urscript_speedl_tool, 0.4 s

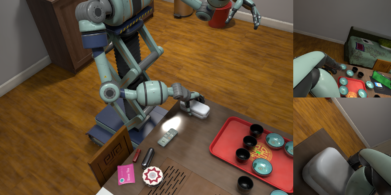R 176 1067 963, 24 95 -19, 60 0 80, 75, tips 15 3 125, 21 94 126, 4 93 125, -12 94 122. L 357 599 1010, -28 67 -68, -94 -5 34, 96, tips 15 12 123, 21 -106 124, 4 -106 125, -13 -107 122. Camera 1090, -5 71 71, 100 8 0

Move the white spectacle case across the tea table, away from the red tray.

speedl(in_tool([0.000, 0.001, -0.011, 0.00, 0.00, 0.00]), a=5) # right
rq_move(39) # right
set_thumb([0.000, -0.004, 0.000]) # right
set_index([0.000, 0.000, 0.000]) # right
set_middle([0.000, 0.000, 0.000]) # right
set_ring([0.000, 0.000, 0.000]) # right
speedl(in_tool([0.000, 0.000, 0.000, 0.00, 0.00, 0.00]), a=5) # left
rq_move(0) # left
set_thumb([0.000, 0.000, 0.000]) # left
set_index([0.000, 0.000, 0.000]) # left
set_middle([0.000, 0.000, 0.000]) # left
set_ring([0.000, 0.000, 0.000]) # left
